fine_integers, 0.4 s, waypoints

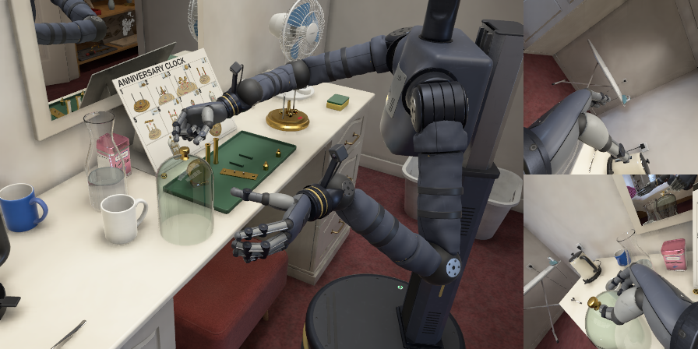R 620 187 230, 11 92 -38, 99 -13 -2, 20, tips 16 22 124, 15 72 126, 7 44 74, -10 39 65, -22 39 59. L 447 562 290, 97 20 12, 19 -98 10, 96, tips 15 12 123, 21 -106 124, 4 -106 125, -13 -107 122, -28 -104 102. Camera 373 1229 762, 5 -86 -51, -99 -9 5
61991,18652,22963,-16116,-13882,-10546,2039,1563,2229,12433,1519,7157,12573,661,4379,7409,-975,3948,6457,-2159,3947,5937,44727,56160,29026,-20110,-3156,-22907,9600,1502,1200,12308,2111,-10566,12424,397,-10620,12530,-1256,-10689,12155,-2815,-10437,10222

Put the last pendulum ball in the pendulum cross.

63280,15558,21763,-16177,-15350,-9166,2010,1540,2181,12431,1497,7181,12568,658,4401,7445,-982,4008,6507,-2149,3921,5952,44685,56245,28898,-20136,-3137,-22927,9600,1501,1195,12310,2112,-10563,12425,397,-10616,12531,-1257,-10692,12153,-2816,-10435,10223
